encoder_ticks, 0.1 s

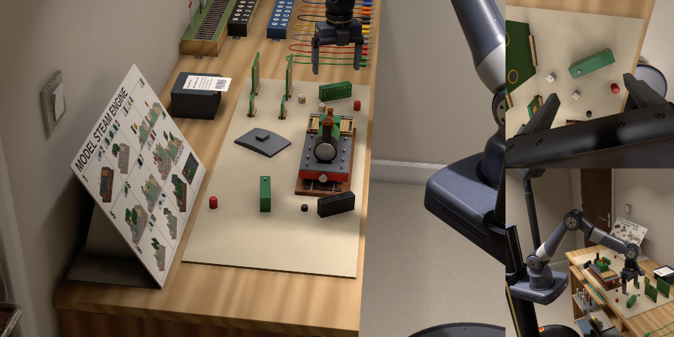R joints -7 49 63 1 68 27, 612 73 957, 0 1 -100, -33 -94 -1, 100. Torso joints 517. Base. Camera -940 1310 1904, 71 -45 -54, -54 -84 0
1965,2606,2762,2054,2825,2350,100,517,0,0,2048

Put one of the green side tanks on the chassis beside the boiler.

1980,2655,2734,2049,2803,2265,100,517,0,0,2048
